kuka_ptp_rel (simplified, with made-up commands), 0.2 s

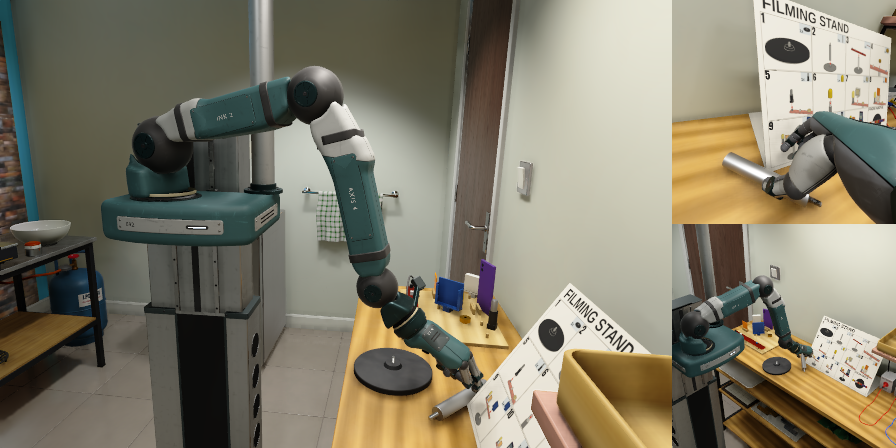R joints -77 68 98 -32 44, 160 605 66, -35 36 -87, 72 69 0, 29, tips 15 16 125, 15 77 125, 6 44 75. Torso joints 836. Base. Camera 881 432 511, -97 -9 -21, -10 99 2

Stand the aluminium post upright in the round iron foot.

PTP_REL {A1 0.01, A2 2.25, A3 -1.55, A4 -0.68, A5 -0.01}
GRIP(24.3)
SET_thumb({thumb_x 0.1, thumb_y 4.9, thumb_z -0.5})
SET_index({index_x 0.0, index_y -3.8, index_z -0.6})
